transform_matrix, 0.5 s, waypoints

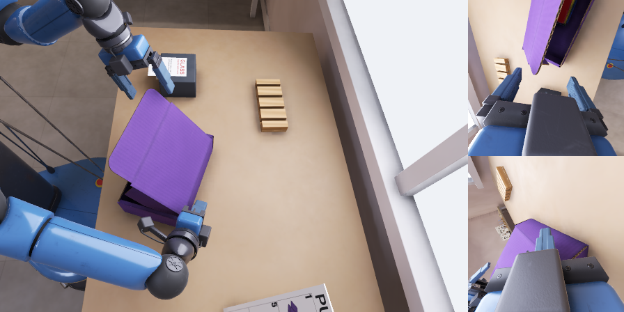R 603 -90 59, 10 81 -58, -7 -58 -81, 0. L 443 122 210, 38 -10 -92, -92 -4 -38, 94. Base. Camera 659 -323 769, 1 48 -88, 99 14 8
right matrix: 0.992 -0.070 0.101 0.603 -0.123 -0.578 0.807 -0.090 0.002 -0.813 -0.582 0.059; gripper: 0.000
left matrix: -0.005 -0.924 0.383 0.443 -0.994 -0.037 -0.103 0.122 0.110 -0.382 -0.918 0.210; gripper: 0.094
base: 0.000 0.000 0.000

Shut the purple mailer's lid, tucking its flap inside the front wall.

right matrix: 0.992 -0.069 0.106 0.604 -0.127 -0.581 0.804 -0.075 0.006 -0.811 -0.585 0.054
left matrix: -0.123 -0.936 0.330 0.436 -0.992 0.117 -0.040 0.041 -0.001 -0.332 -0.943 0.207
